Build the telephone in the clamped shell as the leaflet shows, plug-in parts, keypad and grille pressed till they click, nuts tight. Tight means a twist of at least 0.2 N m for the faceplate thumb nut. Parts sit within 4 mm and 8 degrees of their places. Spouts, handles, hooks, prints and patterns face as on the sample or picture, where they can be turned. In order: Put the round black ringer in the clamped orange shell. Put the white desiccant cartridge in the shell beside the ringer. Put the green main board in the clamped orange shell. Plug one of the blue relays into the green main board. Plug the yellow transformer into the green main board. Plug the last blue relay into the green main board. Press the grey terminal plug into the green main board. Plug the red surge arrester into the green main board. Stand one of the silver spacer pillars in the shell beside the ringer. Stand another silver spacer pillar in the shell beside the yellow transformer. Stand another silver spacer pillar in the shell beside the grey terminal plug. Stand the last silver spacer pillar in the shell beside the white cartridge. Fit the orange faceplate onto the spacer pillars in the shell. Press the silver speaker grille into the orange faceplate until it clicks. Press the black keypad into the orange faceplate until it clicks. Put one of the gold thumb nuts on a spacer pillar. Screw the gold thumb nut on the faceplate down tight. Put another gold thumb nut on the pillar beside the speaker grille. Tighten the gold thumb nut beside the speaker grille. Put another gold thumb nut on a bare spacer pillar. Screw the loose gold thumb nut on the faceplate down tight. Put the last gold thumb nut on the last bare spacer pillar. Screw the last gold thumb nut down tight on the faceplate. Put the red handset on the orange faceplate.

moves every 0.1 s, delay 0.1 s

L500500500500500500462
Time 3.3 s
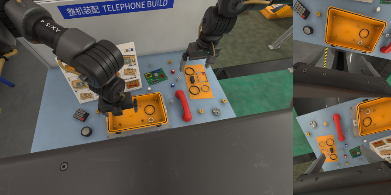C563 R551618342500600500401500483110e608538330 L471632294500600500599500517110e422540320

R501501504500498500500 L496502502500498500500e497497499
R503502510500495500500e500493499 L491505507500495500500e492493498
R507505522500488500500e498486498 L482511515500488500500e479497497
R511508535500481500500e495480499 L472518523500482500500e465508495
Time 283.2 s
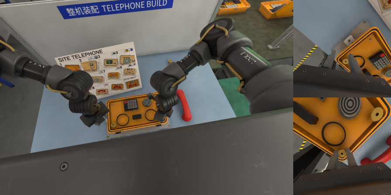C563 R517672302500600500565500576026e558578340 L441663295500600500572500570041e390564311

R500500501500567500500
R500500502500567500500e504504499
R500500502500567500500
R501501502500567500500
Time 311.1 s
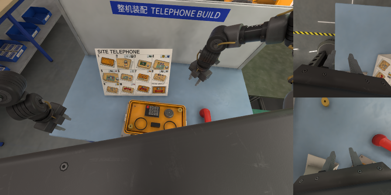C563 R572667358500600499566500425043e610558329 L402653287500600500528500596041e350554274

R550521547501462500500
R551521547501461500500e488517505
R547519545501463499500e481523508
R538518537501469499500e478526507
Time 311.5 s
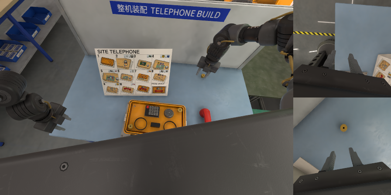C563 R588674374499600499591500459043e607562330 L401653287500600500528500596041e350554274

R530516530501475499500e475527507
R518514518501485500500e481523504
R508512509501493500500e487518501
R502508502
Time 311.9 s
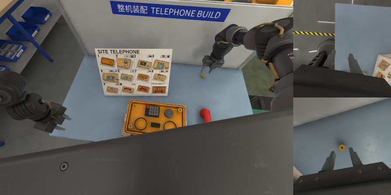C563 R599681384500600500599500487043e598574332 L402653287500600500528500596041e350554274

hold
hold
R499500500
hold
hold
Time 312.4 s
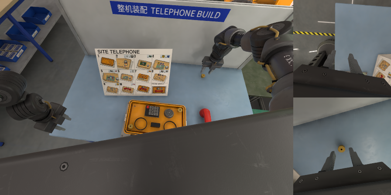C563 R599682384500600500599500488043e597575333 L402653287500600500528500596041e350554274

R499505499
R498510499
R498517499500499500500
R498519500
